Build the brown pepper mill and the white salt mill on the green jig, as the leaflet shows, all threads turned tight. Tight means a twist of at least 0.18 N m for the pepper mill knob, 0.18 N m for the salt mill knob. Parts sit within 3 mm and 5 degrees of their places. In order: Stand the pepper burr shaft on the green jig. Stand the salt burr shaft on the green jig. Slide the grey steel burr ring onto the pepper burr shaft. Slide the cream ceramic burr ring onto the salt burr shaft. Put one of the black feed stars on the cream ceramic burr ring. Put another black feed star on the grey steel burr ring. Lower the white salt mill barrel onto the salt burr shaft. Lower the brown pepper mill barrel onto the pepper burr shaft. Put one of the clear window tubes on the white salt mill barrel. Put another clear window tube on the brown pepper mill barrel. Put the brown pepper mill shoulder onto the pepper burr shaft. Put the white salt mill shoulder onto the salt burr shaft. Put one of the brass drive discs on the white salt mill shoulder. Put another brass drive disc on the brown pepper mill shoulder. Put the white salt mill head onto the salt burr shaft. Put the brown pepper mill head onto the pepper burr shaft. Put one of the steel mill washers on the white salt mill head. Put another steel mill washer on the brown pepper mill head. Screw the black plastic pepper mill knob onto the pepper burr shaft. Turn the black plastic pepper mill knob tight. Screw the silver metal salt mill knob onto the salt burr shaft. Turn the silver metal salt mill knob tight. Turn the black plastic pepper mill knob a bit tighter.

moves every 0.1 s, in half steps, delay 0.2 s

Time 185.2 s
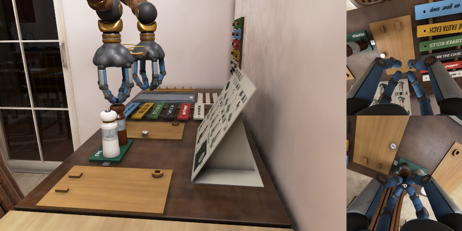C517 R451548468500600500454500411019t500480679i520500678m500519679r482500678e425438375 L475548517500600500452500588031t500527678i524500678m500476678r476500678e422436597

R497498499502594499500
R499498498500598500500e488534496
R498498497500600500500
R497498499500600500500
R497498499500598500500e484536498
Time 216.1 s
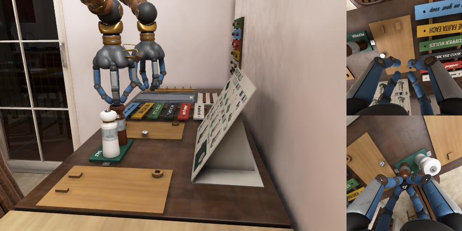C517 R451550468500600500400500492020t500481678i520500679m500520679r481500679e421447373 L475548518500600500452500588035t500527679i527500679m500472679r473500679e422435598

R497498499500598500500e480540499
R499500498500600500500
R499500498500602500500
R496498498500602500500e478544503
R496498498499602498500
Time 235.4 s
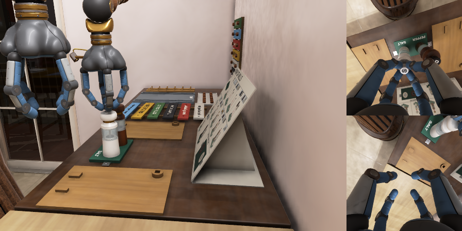C517 R430534390500600500594500465060t500460679i540500679m500540679r460500679e352468320 L449549446500600500470500595019t500520678i519500678m500481678r481500678e442444544

L498500501500596500500
L499500503502594499500e510470482
L498500504502594499500
L498500501500596500500e506478484
L498500501500596500500i479502487
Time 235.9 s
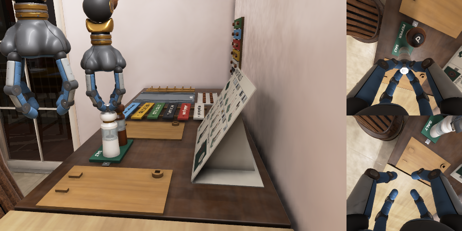C517 R430534390500600500594500465060t500460679i540500679m500540679r460500679e352469320 L449549446500600500558500582019t500520678i519500678m500481678r481500678e445434541

L499500503500594500500e506474484
L498500504500594500500
L498500501500594500500
L498500501500594500500e503482483
L499500503500596500500
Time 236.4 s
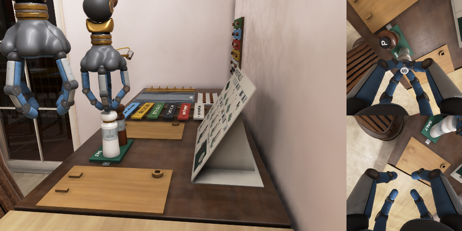C517 R430534390500600500594500465060t500460679i540500679m500540679r460500679e353469320 L449549446500600500600500504019t500520678i519500678m500481678r481500678e447427537

L498500504499596498500e503482486
L497500502499594498500
L498500501500594500500
L498500501500566500500e501492487
L498500501500526500500
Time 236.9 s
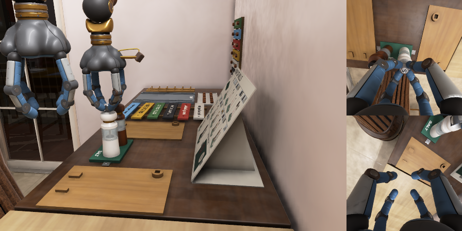C517 R430534390500600500594500465060t500460679i540500679m500540679r460500679e352468320 L449549446501600500565500424019t500520678i519500678m500481678r481500678e448422534

hold
hold
L498500504500496500500t500491495i486501493m502513493r514499493
L498500504500492500500t500498499i496500499m500503499r503500499
L499500503499486498500t500501500i501500500m500499500r499500500
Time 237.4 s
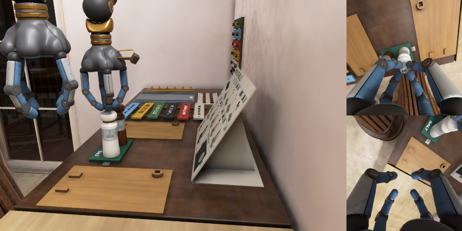C517 R430534390500600500594500465060t500460679i540500679m500540679r460500679e352468320 L449549446500600500540500408019t500520678i519500678m500481678r481500678e448420532

L499500503499476498500t500501500m500499500r499500500
L497502502500448500500t500502499i502500499m500499499r499500499e493548526
L497500502498420501500t500502499i502500499m500498499r498500499
L498500504500408500500t500504499i504500499m499496499r496501499
L499498503500406500500t500503500e494528509
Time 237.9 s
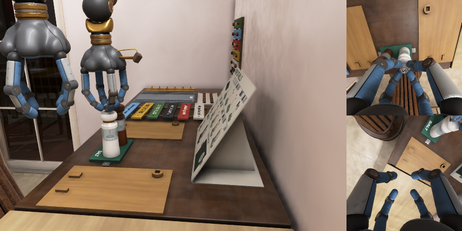C517 R430534390500600500594500465060t500460679i540500679m500540679r460500679e352469320 L449549446500600500559500420024t500522678i522501679m500479679r478500679e447424535

L497500499499404498500t500501500i502500500m500498500r498500500
L498498501499402498500t500500501i502500501m500498501r499500501e494526509
L497498502500402500500t500500501r499500501
L498498504500402500500t500501501i501499501m500498501
L497500502500402500500r499500500e491532508
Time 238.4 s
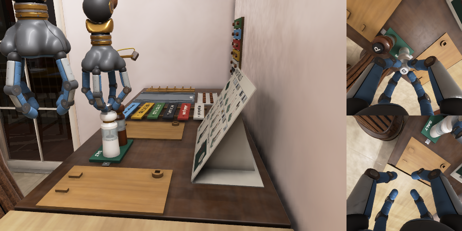C517 R430534390500600500594500465060t500460679i540500679m500540679r460500679e352468320 L449549446500600500600500497031t500525678i525501678m500475678r475500678e446433540

L499500503500402500500
L498498501500402500500e490532507
L497500502499404498500
L497500502499404498500e487536509
L498500501500402500500
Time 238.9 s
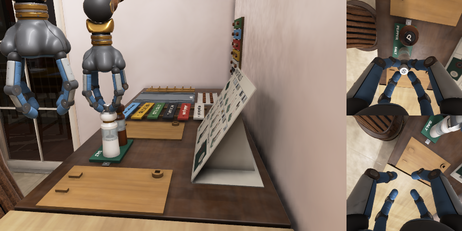C517 R430534390500600500594500465060t500460679i540500679m500540679r460500679e352468320 L449549446500600500561500579033t500526678i526500679m500473679r473500679e443442543

L498498501500402500500e486538504
L497500502500402500500
L498498504500402500500e483540507
L499498503499402498500
L498498501499402498500e479540504
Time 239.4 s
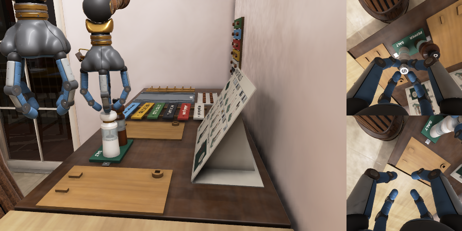C517 R430534390500600500594500465060t500460679i540500679m500540679r460500679e352469320 L448549446500600500472500596033t500526678i526500679m500473679r473500679e439452546

L497500502500402500500
L497500502500400500500e476544499
L497500502500398500500
L499498503499398498500e473548499
L499500503499398498500
